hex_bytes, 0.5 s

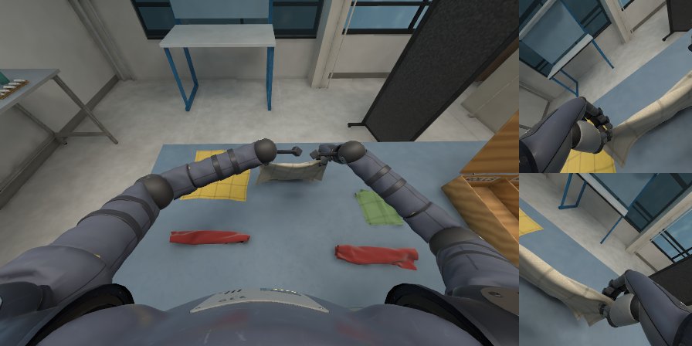R 258 575 462, 0 100 4, -3 -4 100, 0, tips 16 44 122, 21 58 125, 4 58 125, -13 53 122, -27 56 109. L 27 558 454, 0 100 4, 2 4 -100, 0, tips 15 -44 122, 21 -56 125, 4 -55 124, -12 -51 122, -27 -53 109. Base. Head 0 54. Camera 715, 0 81 58, 100 0 0

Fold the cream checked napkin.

7FE52568A83C81A803FFF800800800800800800800800800800800800800800800812AFD6B57B67EB800FF2800800800800800800800800800800800800800800800800800800800800
